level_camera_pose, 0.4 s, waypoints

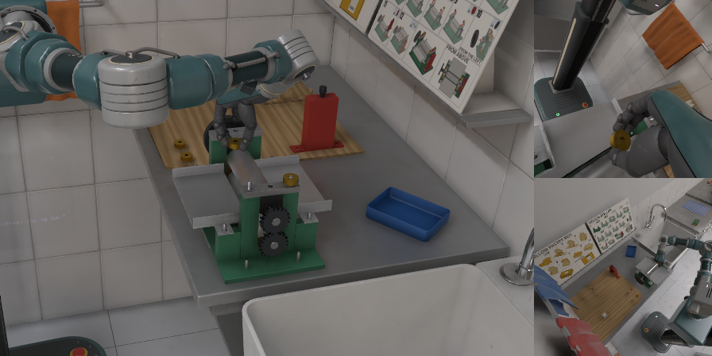R -24 672 1263, -1 100 -1, -82 0 58, 21, tips 14 28 124, 24 62 125, 6 65 126, -10 43 55, -22 42 51. Base. Camera 1739, 3 51 86, 100 -6 0
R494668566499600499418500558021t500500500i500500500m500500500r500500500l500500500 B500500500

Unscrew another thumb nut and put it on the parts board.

R491668574499600500440500580006t502515495i499494498m500490496l501499501
